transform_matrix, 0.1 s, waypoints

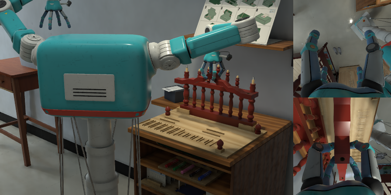R 329 -476 283, 0 0 -100, -13 99 0, 42, tips 0 -27 122, 28 0 122, 0 28 122, -28 0 122. L 439 312 505, 0 0 -100, 0 -100 0, 126, tips 0 73 123, 73 0 123, 0 -73 123, -73 0 123. Base. Camera -1501 -368 746, 95 11 -30, 11 -99 -1
right matrix: -0.992 -0.125 0.003 0.329 -0.125 0.992 0.000 -0.476 -0.003 -0.001 -1.000 0.283; gripper: 0.042; thumb: 0.000 -0.027 0.122; index: 0.028 0.000 0.122; middle: 0.000 0.028 0.122; ring: -0.028 0.000 0.122
left matrix: 1.000 -0.001 -0.002 0.439 -0.001 -1.000 -0.001 0.312 -0.002 0.001 -1.000 0.505; gripper: 0.126; thumb: 0.000 0.073 0.123; index: 0.073 0.000 0.123; middle: 0.000 -0.073 0.123; ring: -0.073 0.000 0.123
base: 0.000 0.000 0.000

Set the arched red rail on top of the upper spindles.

right matrix: -0.987 -0.160 0.003 0.347 -0.160 0.987 0.000 -0.480 -0.003 0.000 -1.000 0.347; gripper: 0.027; thumb: 0.000 -0.004 0.111; index: -0.006 0.000 0.104; middle: 0.000 -0.004 0.105; ring: 0.005 0.000 0.104
left matrix: 1.000 -0.001 0.000 0.440 -0.001 -1.000 0.000 0.312 0.000 0.000 -1.000 0.505
base: 0.000 0.000 -0.001
